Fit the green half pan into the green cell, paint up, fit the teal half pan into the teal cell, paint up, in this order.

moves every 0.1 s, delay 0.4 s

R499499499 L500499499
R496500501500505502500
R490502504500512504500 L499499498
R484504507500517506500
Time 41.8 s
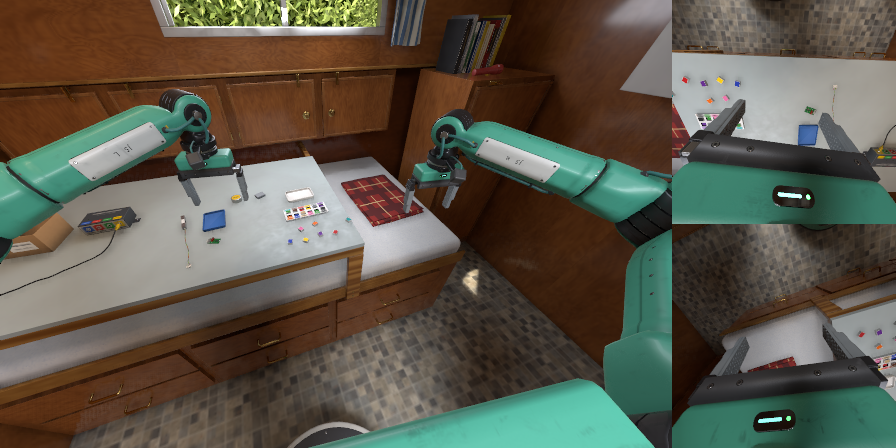C541 R563598380499600499402499480110e632557318 L426588373500600499402500480110e373552298

R478505510500519506500
R473506513500519506500
R470508515500519506500
R470508516500518507500
R470508516500518507500
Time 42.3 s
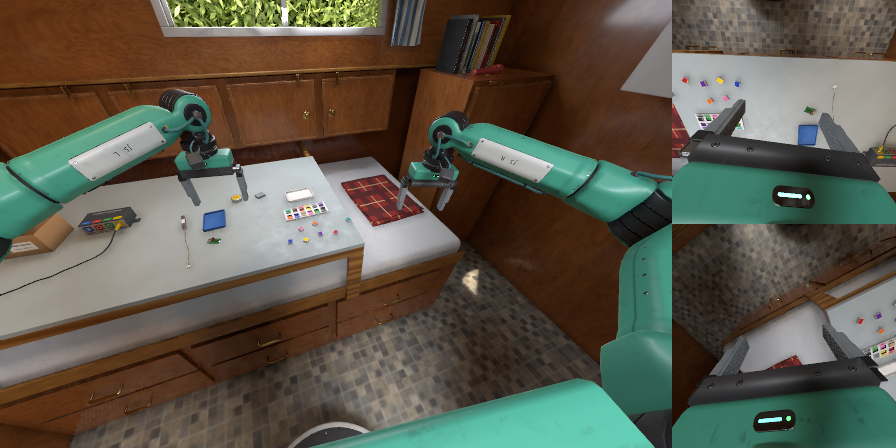C541 R558600383493600500400493499110e631558320 L426588373500600499402500481110e373552298

R470508516500519507500
R470508516500519506500
R470508516500518506500
R470508516500518507500e479504514
R470507517500519507500
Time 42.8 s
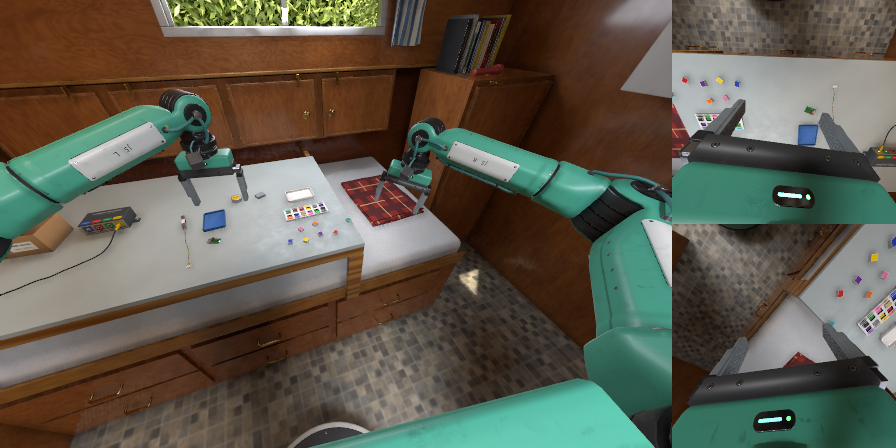C541 R542605391482598502407482533110e623561327 L426588373500600499402500481110e373552298

R471507517501519506500
R471508516501519506500 L500500499
R471508516500518507500
R471508517500518507500
R471508517500519506500
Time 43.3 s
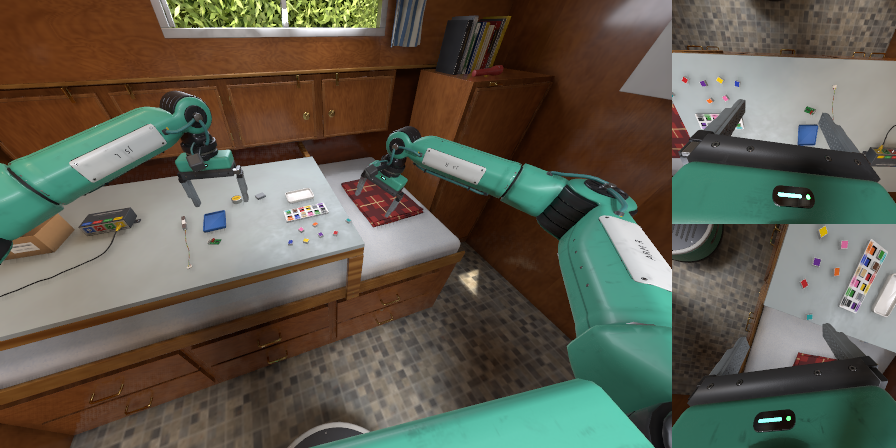C541 R526610401472596509427473563110e613564333 L426589373500600499402500481110e373552298

R471507517500519506500
R471507517501518507500
R471507517501518507500
R472507517500519506500
R472507517500519506500
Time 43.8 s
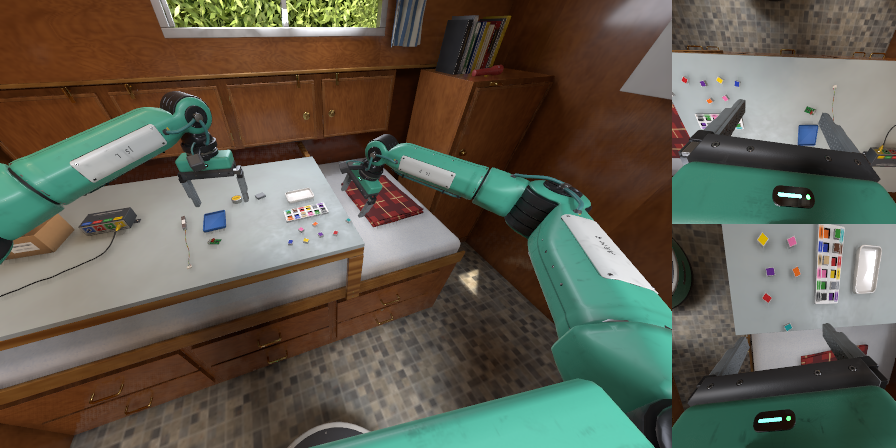C541 R511615410467592519457468584110e602568339 L426589373500600499402500480110e373552298

R472508516501519506500
R472508516501519506500
R472508517500518507500
R473507517500518507500
R474507516500519506500
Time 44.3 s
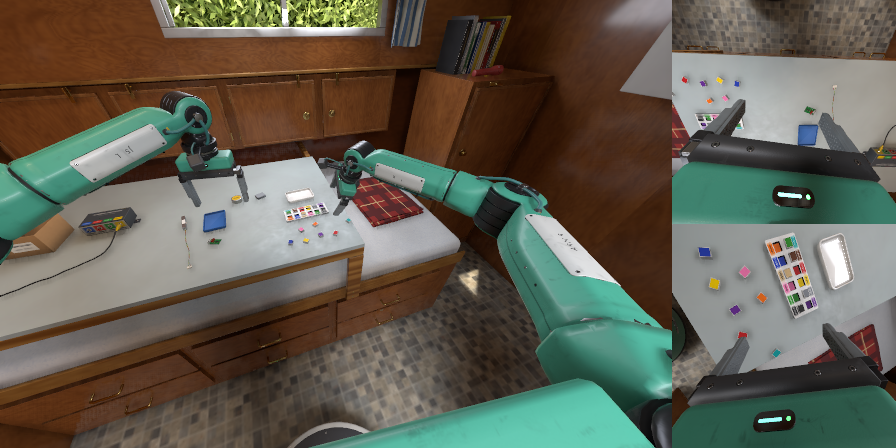C541 R495620419465589530492465594110e589571343 L426589373500600499402500480110e373552298

R477506514501519506500
R482505511501519506500
R488503508501516505500
R493501505500511504500
R497500502500506503500
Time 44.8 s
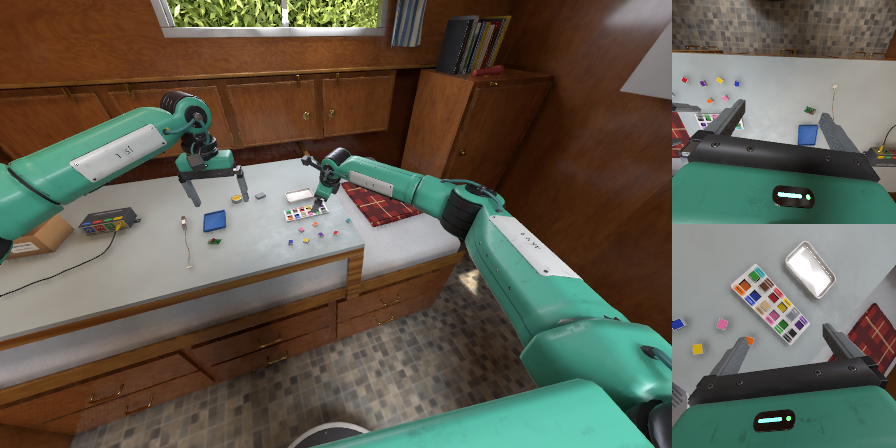C541 R480625429467585541529468590110e572574346 L426589373500600499402500480110e374552297

hold
hold
hold
hold
R501498499
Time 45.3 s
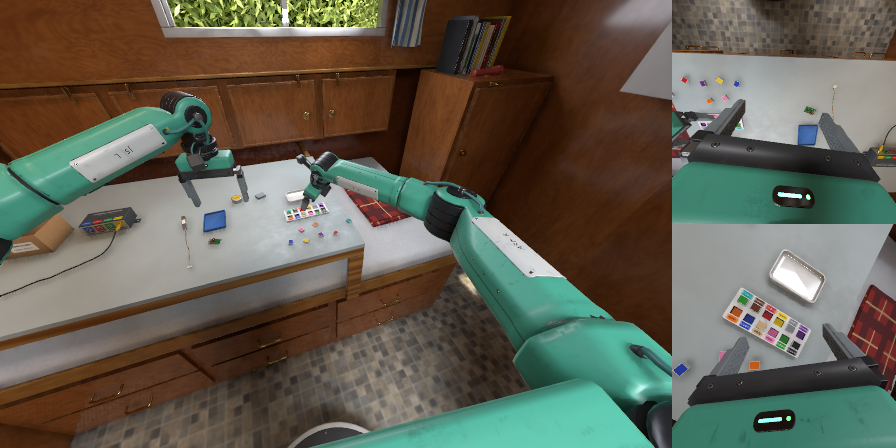C541 R475627432470583547550471582110e564576346 L426589373500600499402500480110e374552297

R502497498
hold
hold
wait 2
R500499498
hold
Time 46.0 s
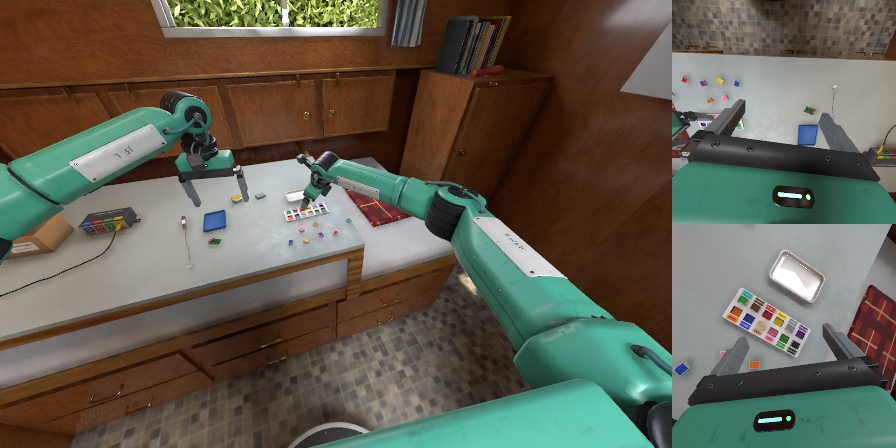C541 R475626432470583548550471582110e564576346 L426589373500600499402500480110e374552297

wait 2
R495500499500507502460
R487501499499513504460
R478502499499516505460
R474503499500516505500
R469505499500516505500
R468507499500516506460
R469510499500516506460
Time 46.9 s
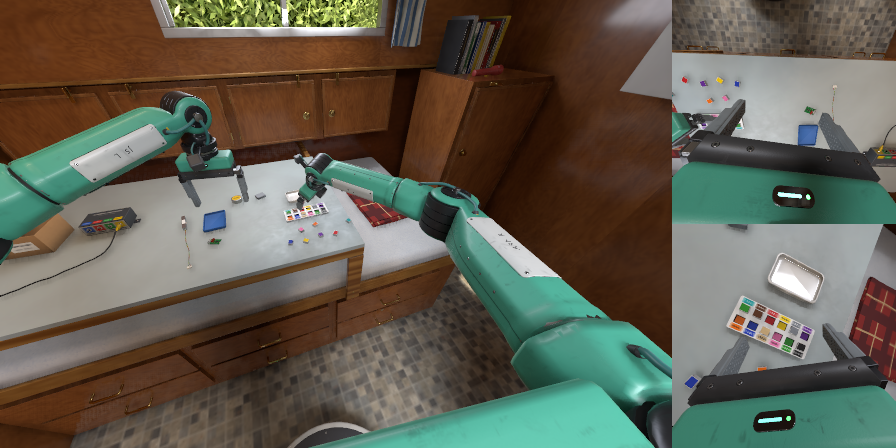C541 R471627432473582550560474575110e561576346 L426589373500600499402500480110e373552297

R472512499500516505500
R478513498500516505500
R486513498500515505500
R495510498500512504500
R500506499500508503500
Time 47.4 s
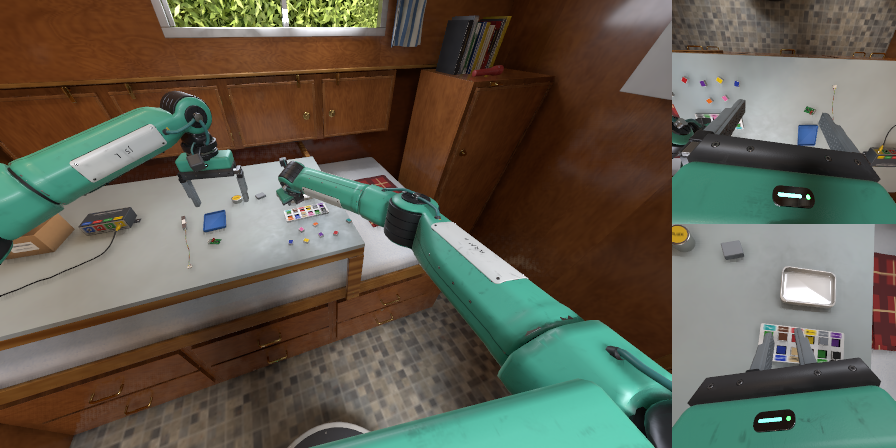C541 R455632432481581555582482554031e541578343 L426589373500600499402500480110e374552297

R502502499
R502499498500501501500
R502498498
hold
hold
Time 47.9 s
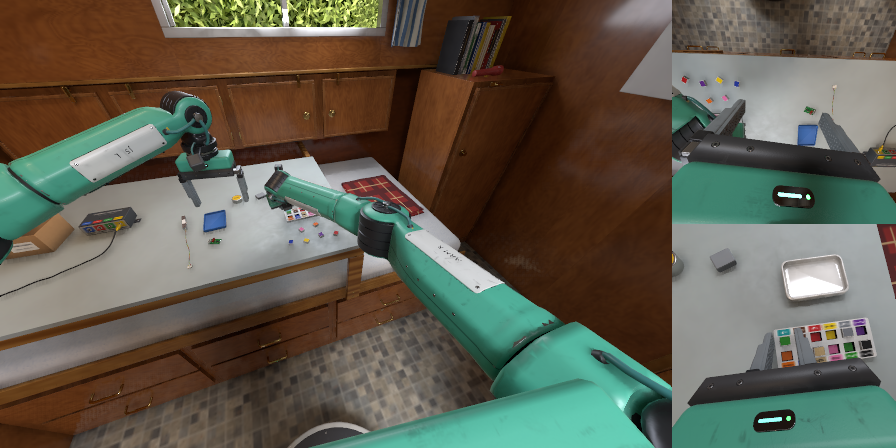C541 R449638432488581558593489535031e526580338 L426589373500600499402500480110e374552298

hold
hold
R503498498
hold
hold
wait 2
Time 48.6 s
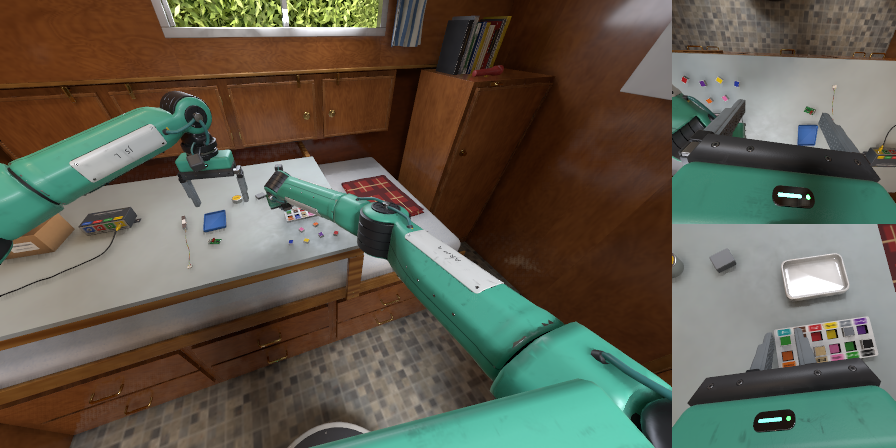C541 R449638432488581558593489535031e526580338 L426589373500600499402500480110e374552298

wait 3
R502505498500500500493
R502512498500499501500
R502513498
R503509499
R502505498
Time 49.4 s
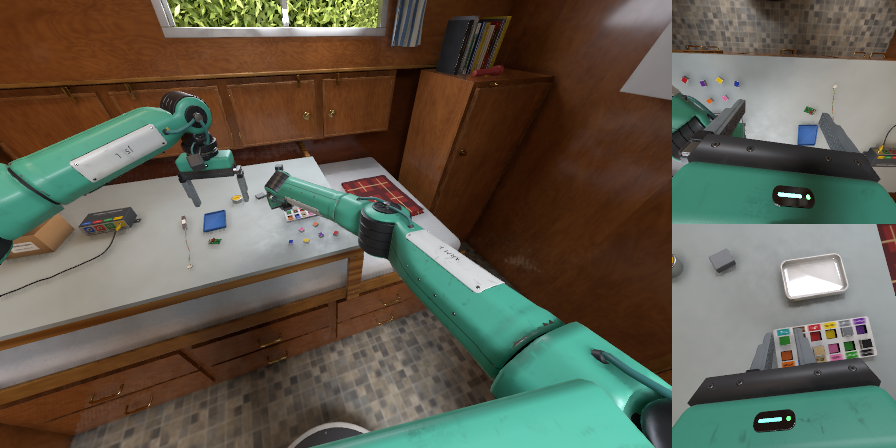C541 R450638432488581558593489535029e526580338 L426589373500600499402500480110e374552298

R502503498
hold
hold
R502499498500500500492
hold
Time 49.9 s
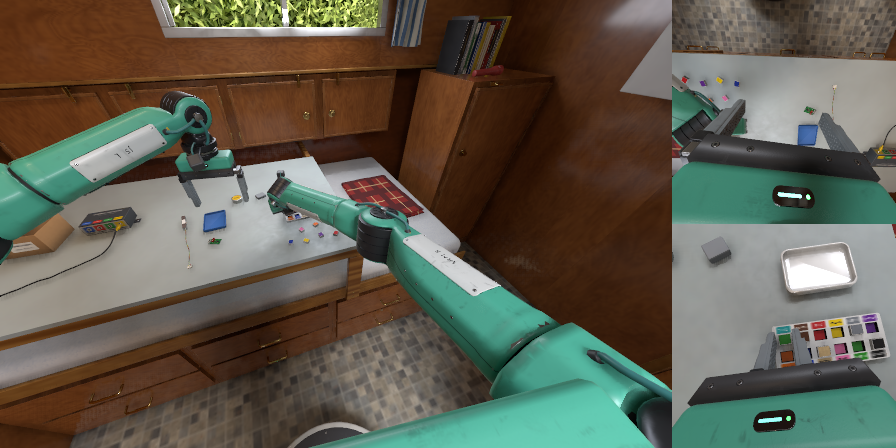C541 R450644432487581558593490536024e525583337 L426589373500600499402500480110e374552298

hold
R502499498500500500495
hold
hold
R502496498
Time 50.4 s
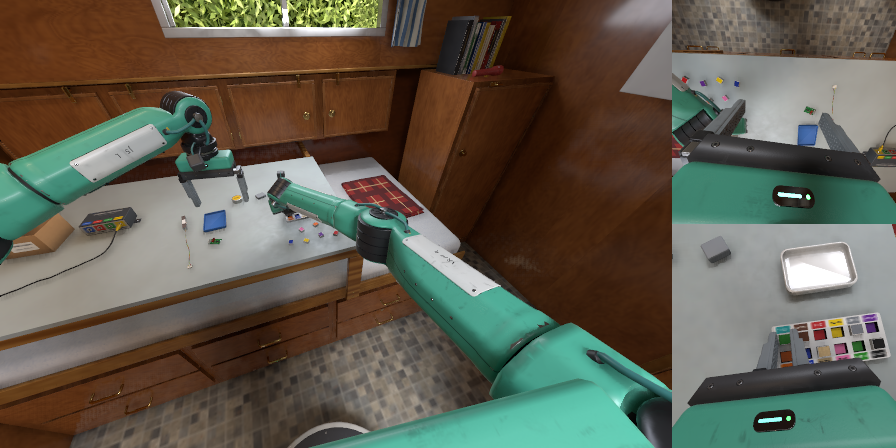C541 R450644432487581558593490536018e525583337 L426589373500600499402500480110e374552298

R502493498
R502490498
R502489498
R508487498
R516486500
R528489502
R537493503499500501500
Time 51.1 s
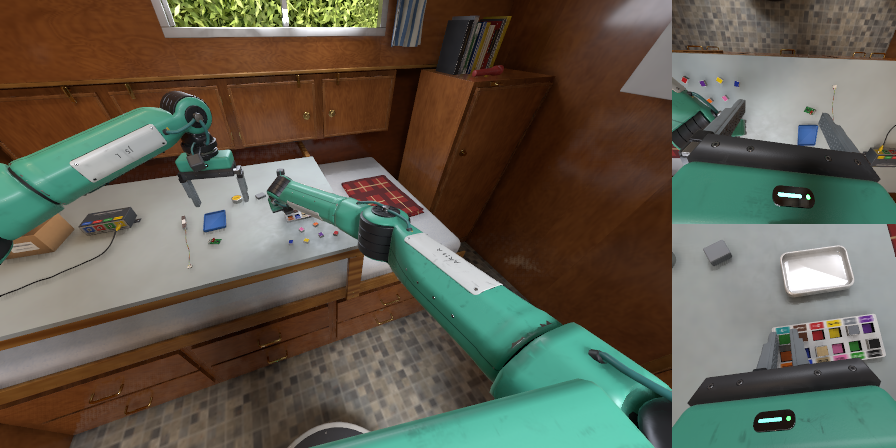C541 R450641432487581558593489536018e526582338 L426589373500600499402500481110e374552298

R545497504
R546501504
R539506503
R529509502
R517509501
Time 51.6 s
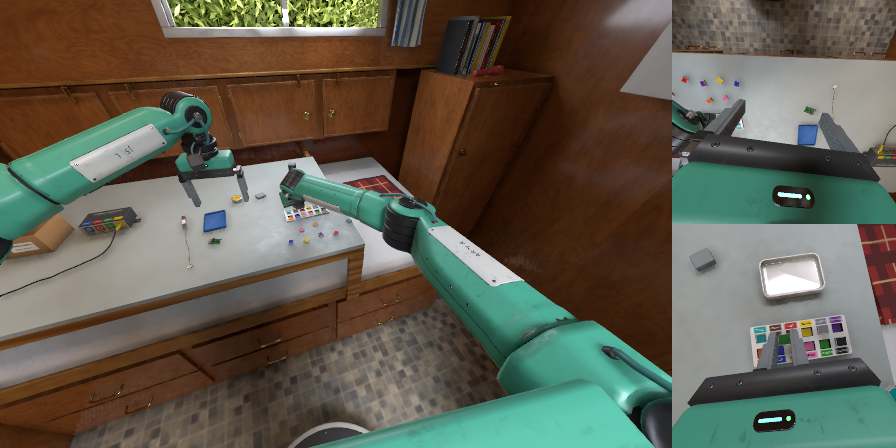C541 R463636434486581558593490536018e540580343 L426589373500600499402500480110e374552298

R508507500
R503503499
hold
hold
hold
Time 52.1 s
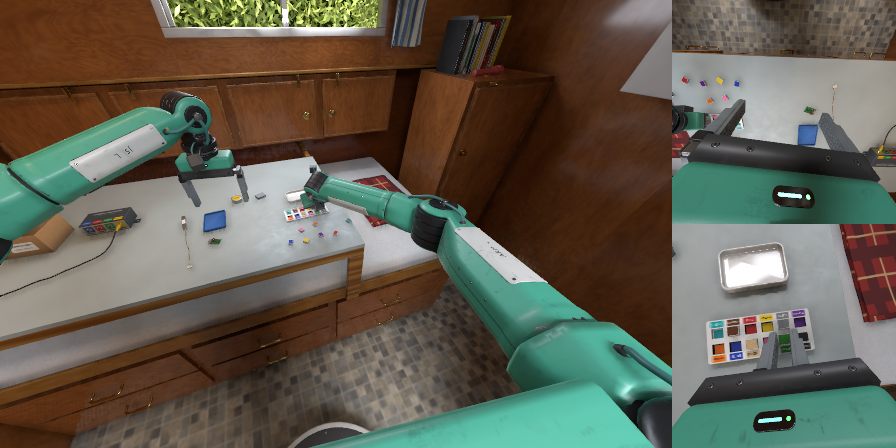C541 R478640436486581557593490536018e557583344 L426589373500600499402500481110e373552297

hold
R500499499
R499499499
hold
hold
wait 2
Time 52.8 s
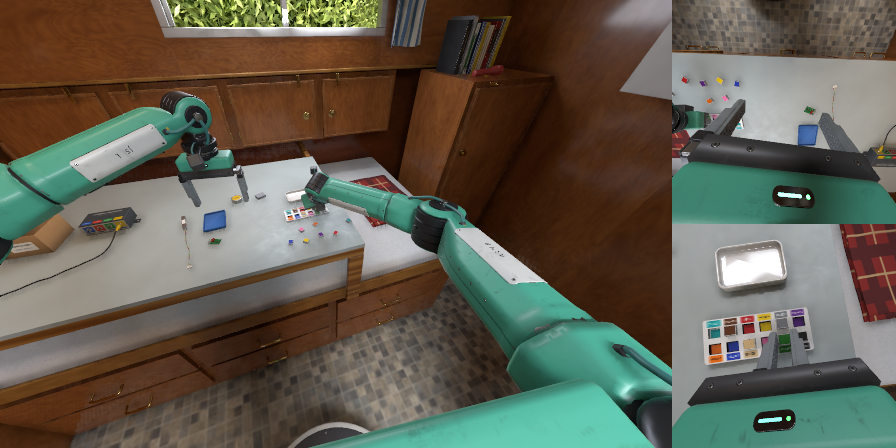C541 R478641436486581557593490536018e557583344 L426589373500600499402500480110e374552297

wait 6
R502500499500500501500
R502501500
R502501500
R500501499
R501501498
R501502498
hold
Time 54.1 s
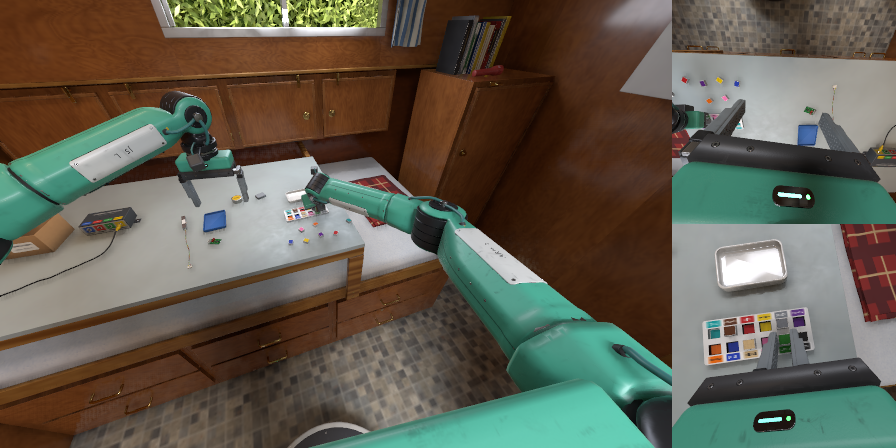C541 R478641436486581557593491536018e557583344 L426589373500600499402500480110e374552297

R501501499
R500500499
hold
hold
hold
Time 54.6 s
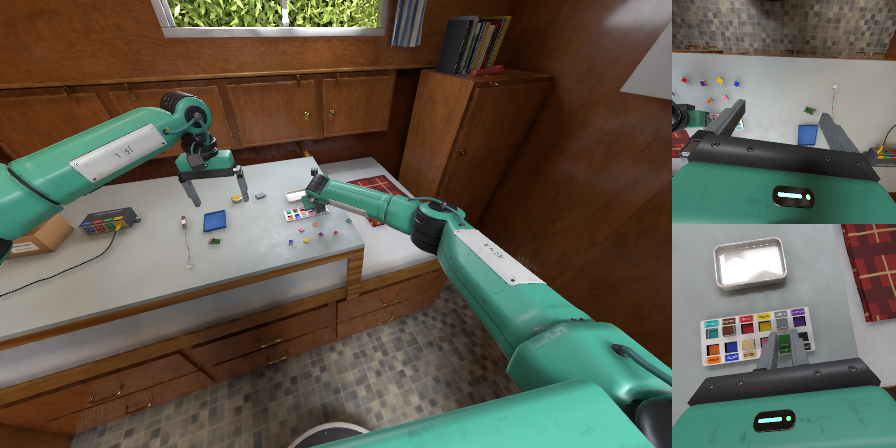C541 R478643436486581557593491536018e557584344 L426589373500600499402500480110e374552297

R502500499
R502502499
hold
hold
R501500498500501500510
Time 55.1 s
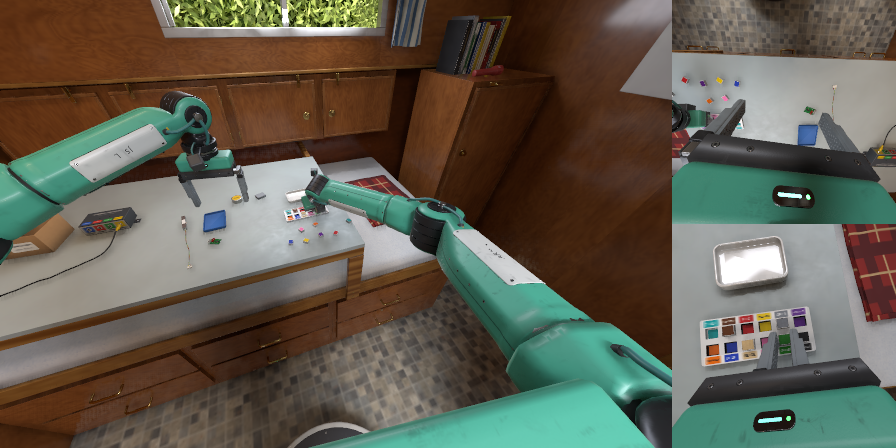C541 R478643436486581557593491536018e557584344 L426589373500600499402500480110e374552297

R501500498499501500504
hold
hold
hold
hold
R501496499
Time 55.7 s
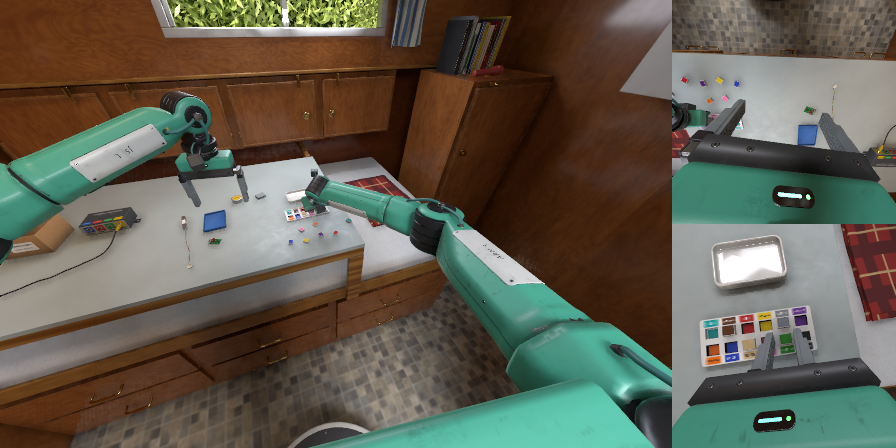C541 R478643436486581558593491535028e557584344 L426589373500600499402500480110e374552298

R501492499500501500508
R502488499501507501500
R505487498501514502500e493492502
R510485496501517502500
R515484493501518501500
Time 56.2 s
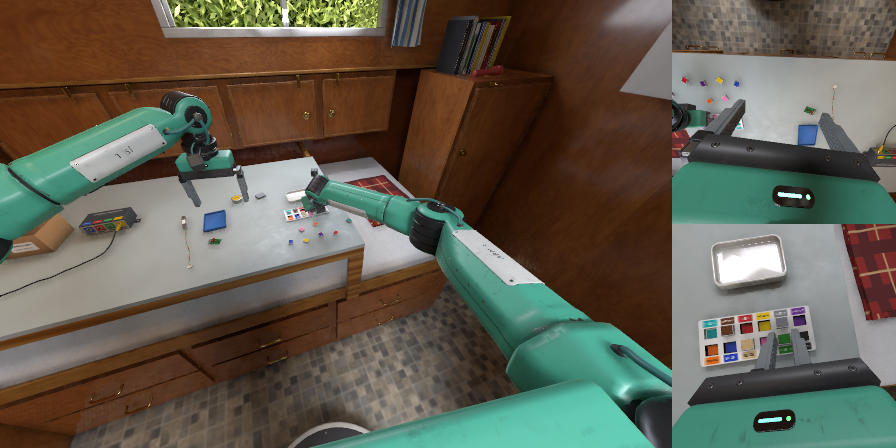C541 R478643436486581557593491535022e556584344 L426589373500600499402500480110e374552298

R520486491501518501500
R523490489501517502500
R525494488501517502500
R526496488501518502500
R525497488500518501500
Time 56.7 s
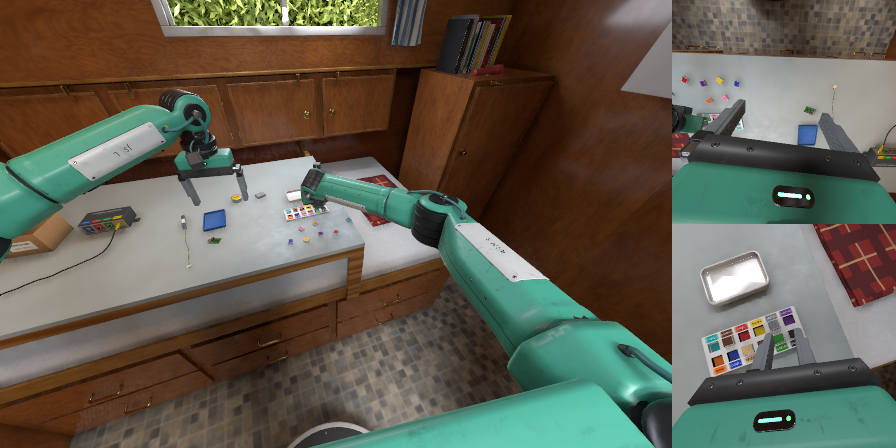C541 R482636435498580560599493512030e557579345 L426588373500600499402500480110e374552297

R525499487500518501500
R525501487500518502500
R526503487501518502500
R524504488501517501500
R522505488500517501500
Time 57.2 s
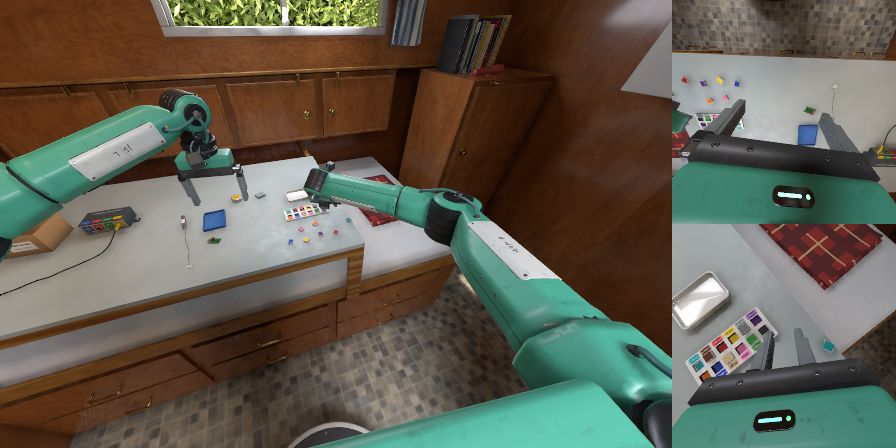C541 R495633429516580559598496480030e564578345 L426588373500600499402500480110e374552298

R518507490500518501500
R514508492501517501500
R508507494501513501500
R504504497500509501500
R501501498
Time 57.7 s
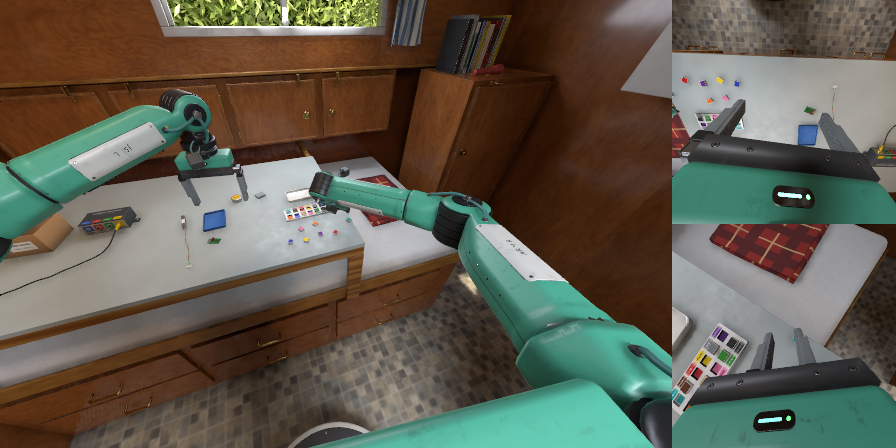C541 R507635423531580551586499449030e569581345 L426588373500600499402500480110e374552298

hold
hold
hold
hold
hold
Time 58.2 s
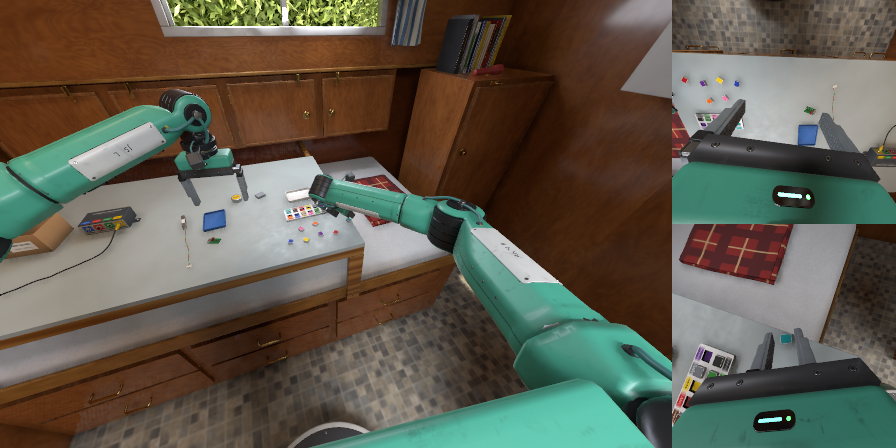C541 R511638421540580544574500432030e567583344 L426588373500600499402500480110e374552298

hold
R502503500501503500500
R503508500501506500500
R503510500
R502509500500502500500
R501506499
R501503499
R501501499
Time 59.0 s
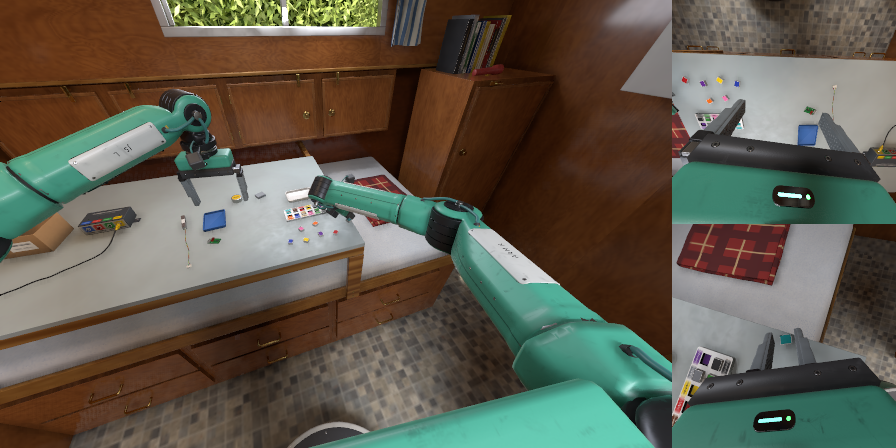C541 R512640422542580543571500430030e565584344 L426588373500600499402500480110e374552298

hold
R500499499500500500485
hold
hold
hold
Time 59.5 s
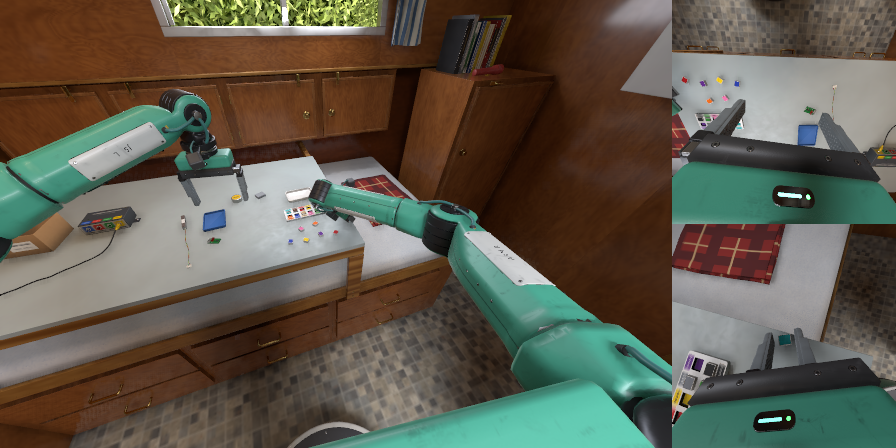C541 R512643422543580542570500428030e564586344 L426588373500600499402500480110e374552298

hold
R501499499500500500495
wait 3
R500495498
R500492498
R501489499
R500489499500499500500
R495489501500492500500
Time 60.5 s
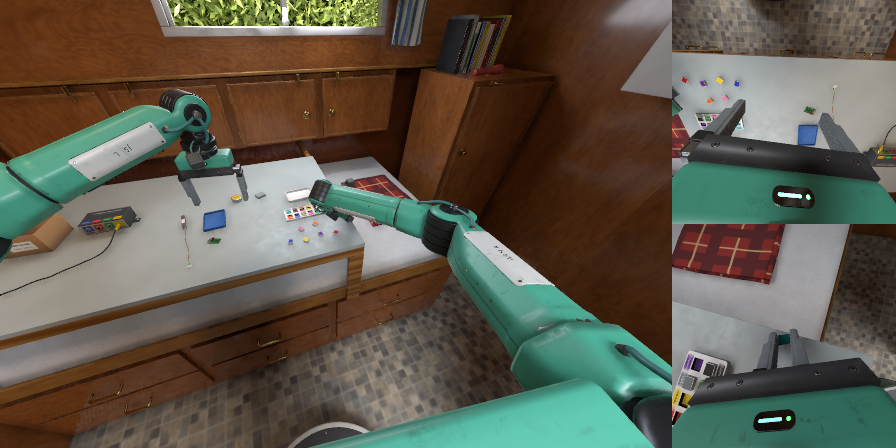C541 R512644422543580542570500428018e564586344 L426588373500600499402500480110e374552298

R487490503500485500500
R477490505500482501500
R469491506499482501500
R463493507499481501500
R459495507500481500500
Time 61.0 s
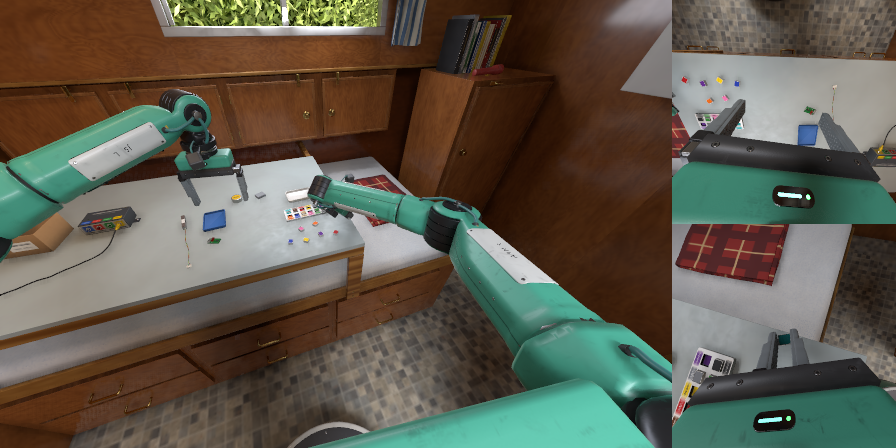C541 R511639422541580544573500432019e565583344 L426588373500600499402500480110e374552298

R458497507501482500500
R458497507500481501500
R459497507500481501500
R459498507500481501500
R459500506500482501500
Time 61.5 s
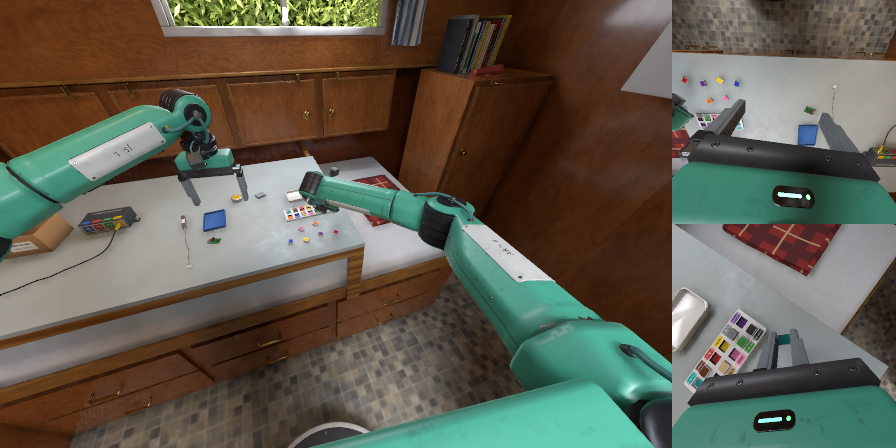C541 R494635426524581554592500460018e560581345 L426588373500600499402500480110e374552298

R459500506500482501500
R459501506500481501500
R461503505500481501500
R468504504500481501500
R476505502501482501500
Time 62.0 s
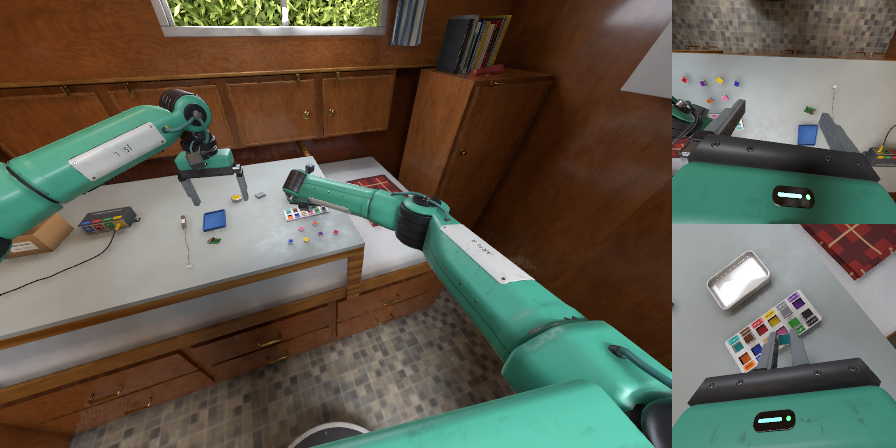C541 R473635429505581558599501490018e546580344 L426588373500600499402500480110e374552298

R486505501501486501500
R493505499500491500500
R499502499500496500500
hold
hold
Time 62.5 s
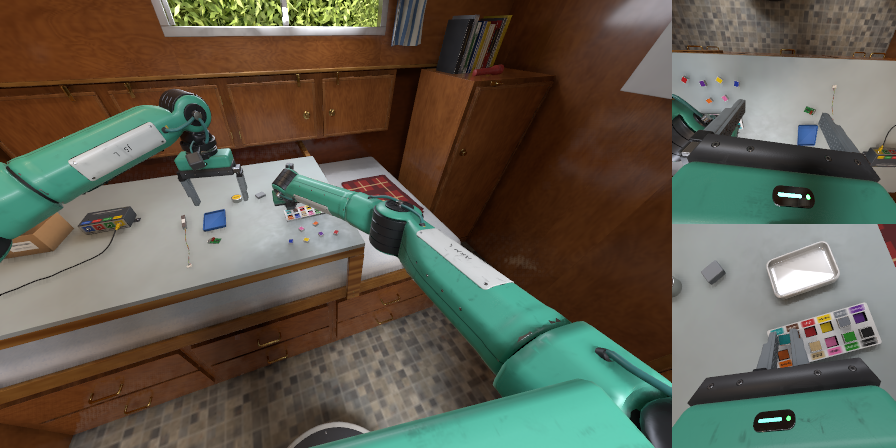C541 R452637432482581556596502527018e532581340 L426588373500600499402500480110e374552298

R502499498
hold
hold
hold
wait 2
R502498498
